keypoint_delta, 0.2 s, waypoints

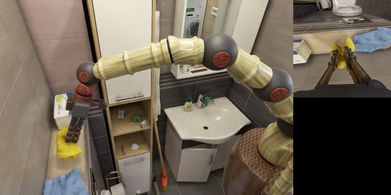R -297 581 516, -37 91 -18, 29 -7 -95, 19. Camera 1173, 0 60 80, 100 0 0

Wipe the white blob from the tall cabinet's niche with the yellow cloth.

R532486514516506503516510520
